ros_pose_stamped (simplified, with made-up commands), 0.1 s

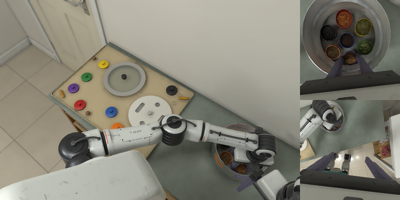R 416 -144 1155, 0 0 -100, 0 -100 0, 128. L 588 -6 835, 0 0 -100, 82 -57 -1, 53. Base. Camera 155 -80 1808, 22 48 -85, 89 -46 -3
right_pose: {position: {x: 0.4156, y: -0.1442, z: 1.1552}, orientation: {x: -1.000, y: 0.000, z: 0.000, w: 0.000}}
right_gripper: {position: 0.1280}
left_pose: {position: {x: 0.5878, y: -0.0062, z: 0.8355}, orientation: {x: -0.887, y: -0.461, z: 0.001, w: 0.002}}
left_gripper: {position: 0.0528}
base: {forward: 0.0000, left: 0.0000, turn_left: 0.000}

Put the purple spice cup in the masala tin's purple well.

right_pose: {position: {x: 0.4157, y: -0.1443, z: 1.1551}, orientation: {x: -1.000, y: 0.000, z: 0.000, w: 0.000}}
left_pose: {position: {x: 0.5883, y: -0.0061, z: 0.8355}, orientation: {x: -0.887, y: -0.461, z: 0.001, w: 0.003}}
left_gripper: {position: 0.0668}
base: {forward: -0.0002, left: 0.0000, turn_left: 0.000}
